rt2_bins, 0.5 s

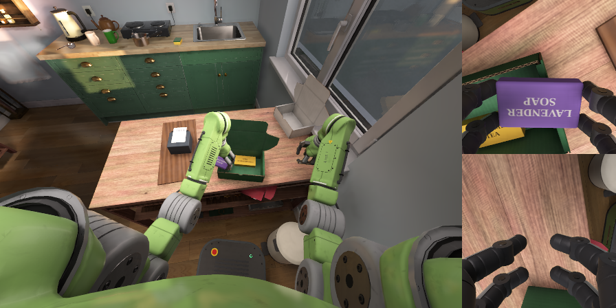R 548 -299 913, 18 7 -98, -98 1 -18, 22, tips 19 -19 147, 18 19 147, -18 19 147, -18 -19 147. L 494 93 898, 0 1 -100, 33 94 1, 76, tips 19 46 147, 18 -46 147, -18 -46 146, -18 46 146. Base. Camera 105 6 1533, 57 5 -82, 9 -100 0

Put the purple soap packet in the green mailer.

0 128 128 128 128 128 128 211 128 128 128 128 128 128 128 128 128 128 128 128 136 48 127 128 128 184 132 128 128 128 128 128 128 128 128 128 128 128 128 128 128 128
